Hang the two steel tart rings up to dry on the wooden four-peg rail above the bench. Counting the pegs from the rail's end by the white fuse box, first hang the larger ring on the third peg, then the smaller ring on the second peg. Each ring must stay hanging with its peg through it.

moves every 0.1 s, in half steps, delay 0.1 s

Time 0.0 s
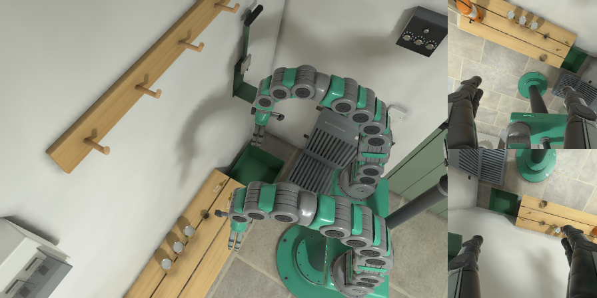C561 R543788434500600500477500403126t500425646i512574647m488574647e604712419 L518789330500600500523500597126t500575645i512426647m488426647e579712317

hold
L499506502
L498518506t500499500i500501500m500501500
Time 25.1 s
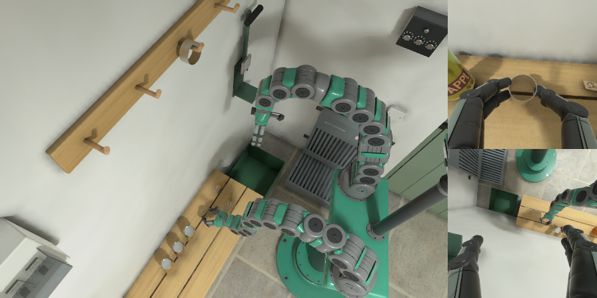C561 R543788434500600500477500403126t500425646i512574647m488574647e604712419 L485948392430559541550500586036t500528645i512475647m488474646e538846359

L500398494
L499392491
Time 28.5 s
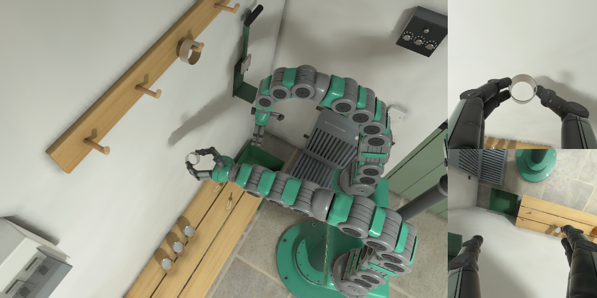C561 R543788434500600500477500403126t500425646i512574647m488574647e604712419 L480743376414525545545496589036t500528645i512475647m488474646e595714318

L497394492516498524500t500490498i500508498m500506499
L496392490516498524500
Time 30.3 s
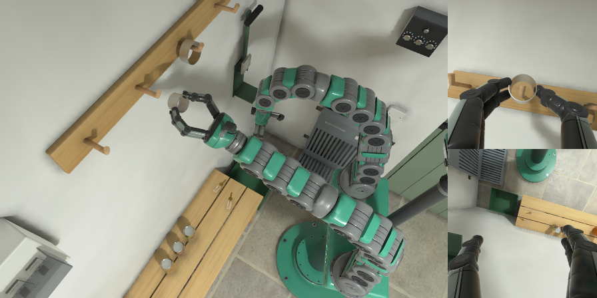C561 R543788434500600500477500403126t500425646i512574647m488574647e604712419 L478660370419456538547488587036t500528645i512475647m488474646e588709315

L493492501499498497500i500506499
L488484504498498490500
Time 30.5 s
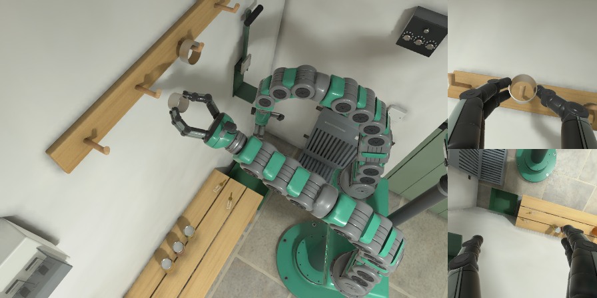C561 R543788434500600500477500403126t500425646i512574647m488574647e604712419 L478660370419456538547488587036t500528645i512475646m488474646e588709315

L482478512496498483500
L475480518496500479500t500492498i500507498m500505499
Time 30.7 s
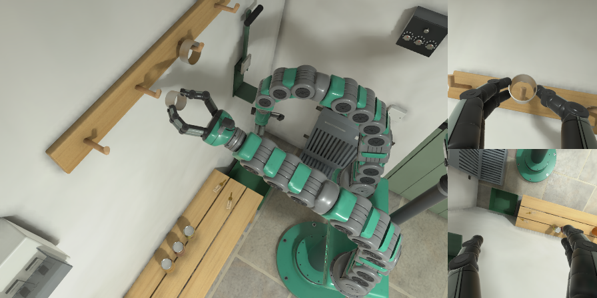C561 R543788434500600500477500403126t500425646i512574647m488574647e604712419 L476657370416460538546487588036t500528645i512475647m488474646e588707317

L472492521496500483500i500508498
L476500516498500490500t500490498m500506499
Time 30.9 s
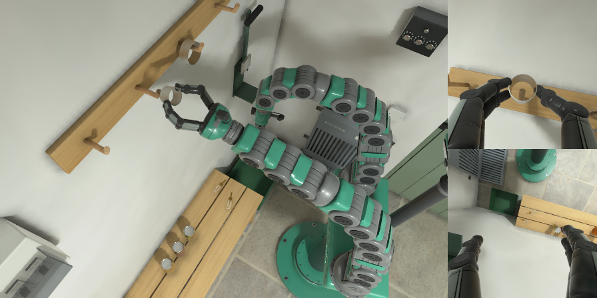C561 R543788434500600500477500403126t500425646i512574647m488574647e604712419 L473656373413468538545485588036t500528645i512475647m488474646e587706323

L476510516t500492498i500507498m500505499
L479510513t500494499i500506499m500504499
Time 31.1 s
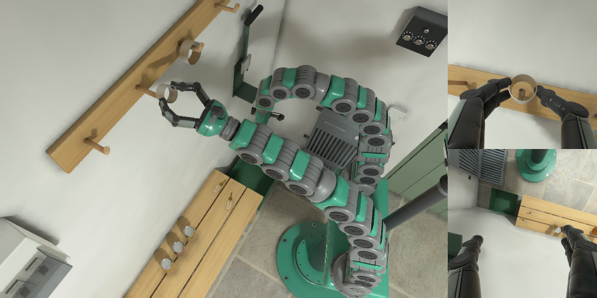C561 R543788434500600500477500403126t500425646i512574647m488574647e604712419 L471656374412471538544485588035t500527645i512475647m488474646e584707326

L483512510500500500500
L483512510
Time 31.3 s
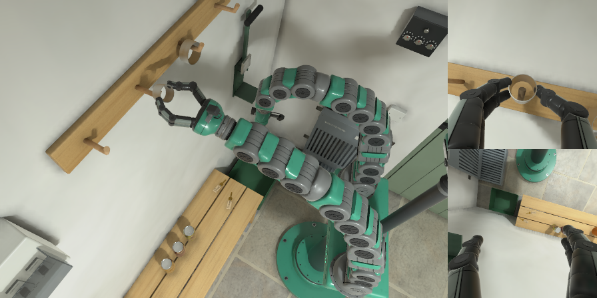C561 R543788434500600500477500403126t500425646i512574647m488574647e604712419 L468658376412471539544484588036t500528645i512475647m488474646e581709327

L485512511
L485512511
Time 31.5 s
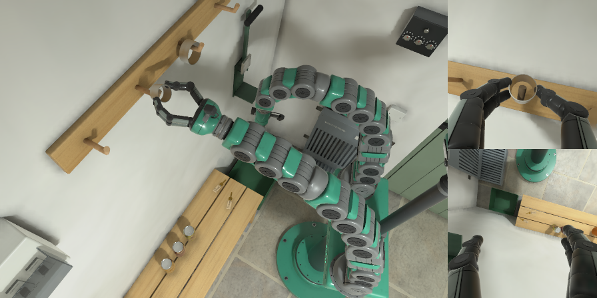C561 R543788434500600500477500403126t500425646i512574647m488574647e604712419 L467659377412471538544484588036t500528645i512475647m488474646e579709328

L483512510
L483512510503500503500
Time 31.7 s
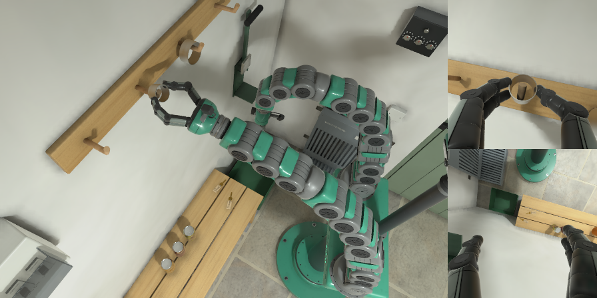C561 R543788434500600500477500403126t500425646i512574647m488574647e604712419 L465660378412471539544484588036t500528645i512475647m488474646e578710329

L483510510507500509500
L485508509510500517500
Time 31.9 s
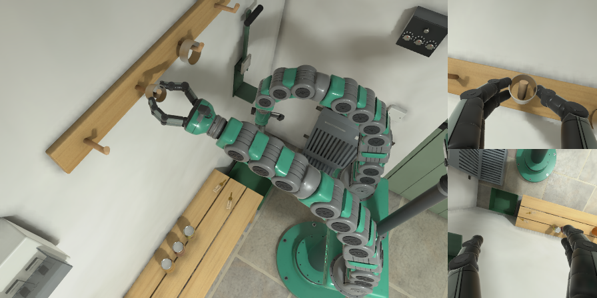C561 R543788434500600500477500403126t500425646i512574647m488574647e604712419 L463661379413469538544484588036t500528645i512475647m488474646e576712330

L485512509514500523500
L485518509517500527500t500492498i500507498m500506499
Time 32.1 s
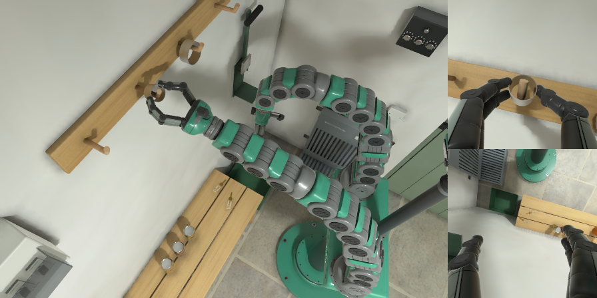C561 R543788434500600500477500403126t500425646i512574647m488574647e604712419 L462662379415461537546484588036t500528645i512475647m488473646e575713331

L487520510517500527500t500491498i500508498m500507499
L485522509514500523500t500490498
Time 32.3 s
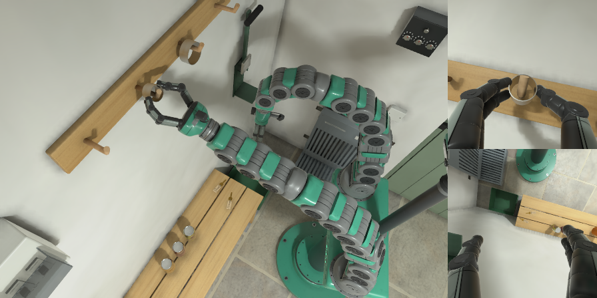C561 R543788434500600500477500403126t500425646i512574647m488574647e604712419 L461664380420451534548483586036t500528645i512475647m488474646e572716330

L486516507511498515500
R500500500 L487514510507500509500t500490497
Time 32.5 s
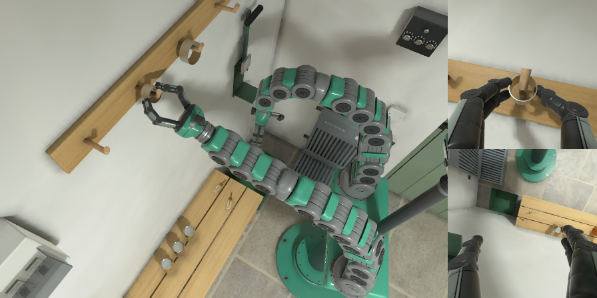C561 R543788434500600500477500403126t500425646i512574647m488574647e604712419 L459666381424444532549483586036t500528645i512475647m488474646e568720332

L490510509504500506500t500492498i500507498m500506499
L491510507t500494498i500506498m500505499
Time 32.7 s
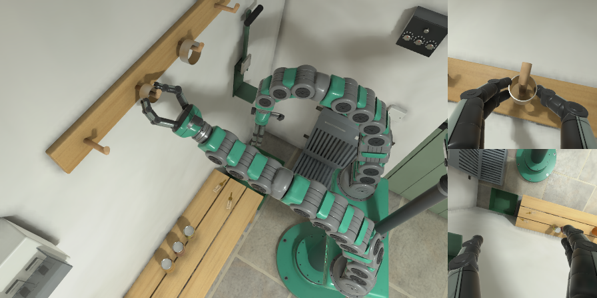C561 R543788434500600500476500403126t500425646i512574647m488574647e604712419 L458667382425441531549482585036t500528645i512475647m488474646e566722333

R500500500 L493510506
hold
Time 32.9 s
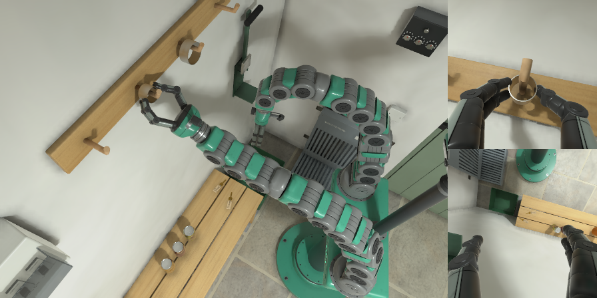C561 R543788434500600500477500403126t500425646i512574647m488574647e604712419 L457668383426441530549482585036t500528645i512475647m488474647e565724334

hold
hold
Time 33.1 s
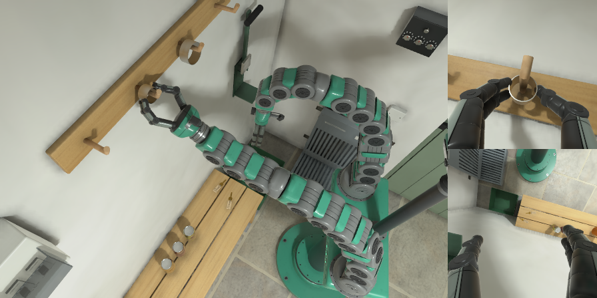C561 R543788434500600500477500403126t500425646i512574647m488574647e604712419 L457668383426440530549482585036t500528645i512475646m488474646e564724335

Lt500496499i500503499m500502499
Lt500499500i500500501m500500501
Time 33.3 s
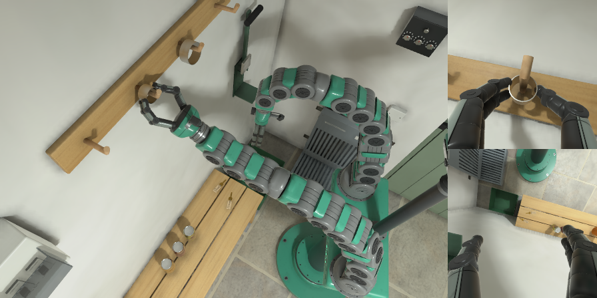C561 R543788434500600500477500403126t500425646i512574647m488574647e604712419 L457668383426441530549482585036t500528645i512475646m488474646e564724335

Lt500501500i500499500m500499500
Lt500502500i500498500m500498500
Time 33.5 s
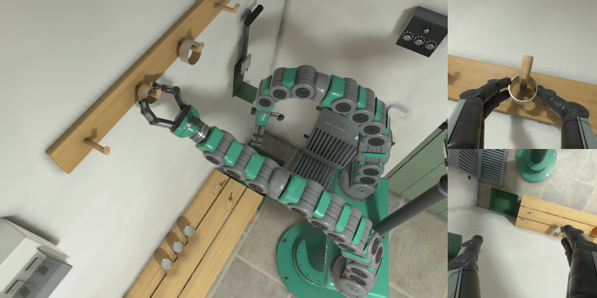C561 R543788434500600500477500403126t500425646i512574647m488574647e604712419 L457668383426441530549482585038t500529645i512474647m488473647e564724335

Lt500503500m500498500
Lt500503500i500497500m500497500
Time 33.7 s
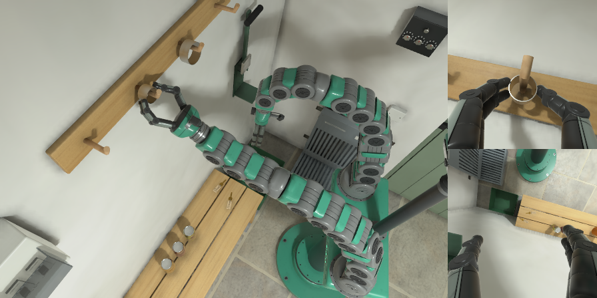C561 R543788434500600500477500403126t500425646i512574647m488574647e604712419 L457668383426441530549482585040t500530645i512473647m488472647e564724335

Lt500505500i500493500m500495500
Lt500503500
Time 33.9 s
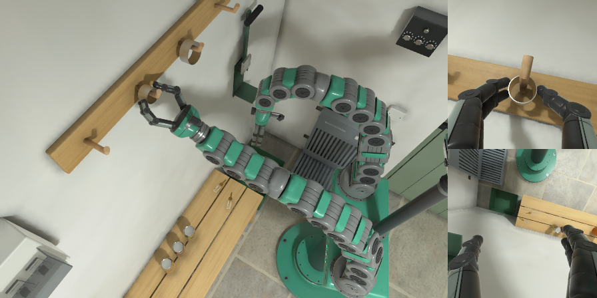C561 R543788434500600500477500403126t500425646i512574647m488574647e604712419 L457668383426441530549482585043t500532645i512472647m488470647e564724335

hold
hold
